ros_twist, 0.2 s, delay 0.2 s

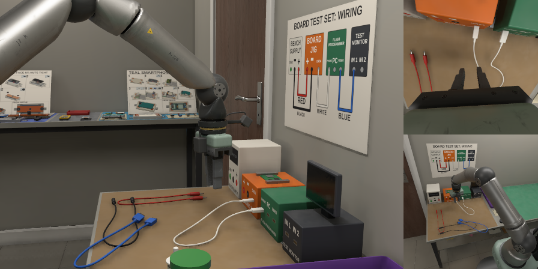R 283 -546 93, -2 -2 -100, -98 -22 3, 28. Camera -654 -332 365, 97 -19 -16, -19 -98 0

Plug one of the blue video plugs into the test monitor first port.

twist: {linear: {x: 0.006, y: 0.239, z: -0.015}, angular: {x: 0.05, y: -0.03, z: 1.31}}
gripper: {position: 0.028}
